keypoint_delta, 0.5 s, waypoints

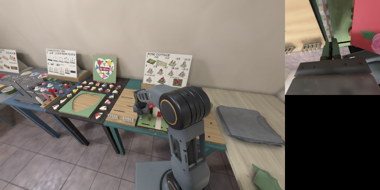R -10 566 425, 0 100 0, 97 0 -22, 6. Base. Camera 630, 0 66 75, 100 0 0

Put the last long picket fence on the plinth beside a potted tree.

R500506498505501501495501503
